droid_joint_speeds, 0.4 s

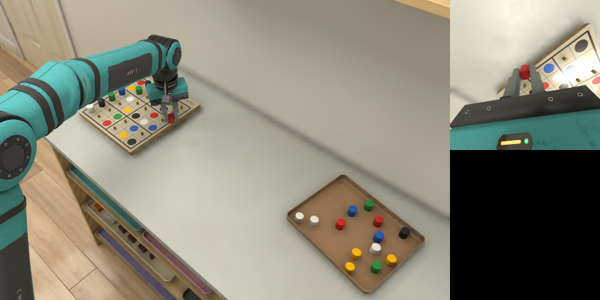R joints -41 16 95 0 69 -42, 621 484 79, 0 -1 -100, -99 12 0, 20. Camera 364 -394 886, 31 61 -73, 89 -45 0

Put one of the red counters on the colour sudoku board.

[-0.31, 0.12, -0.17, 0.00, 0.05, 0.29, 0.91]
